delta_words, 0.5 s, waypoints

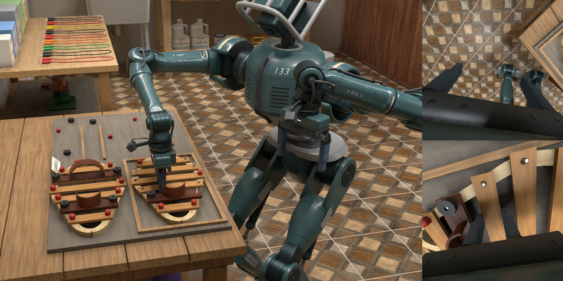R -147 807 1471, 1 100 0, -23 0 97, 33. L 222 581 1200, 0 100 0, -69 0 72, 110. Base. Camera 855, 0 41 91, 100 0 0

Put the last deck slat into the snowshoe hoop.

R down 3 tipaway 0 open 12 L right 0 B500500500
